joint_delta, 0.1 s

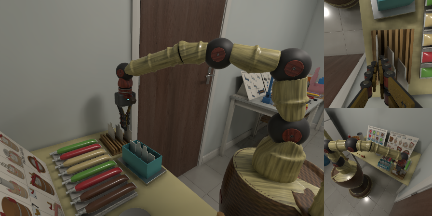R joints 10 14 61 37 0 68 30, 705 -124 97, 0 0 -100, 65 76 0, 3. Torso joints 89. Base. Camera 392 662 540, 15 -92 -37, -98 -19 7

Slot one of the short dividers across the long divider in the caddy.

R500500500500500500500497 B500500500
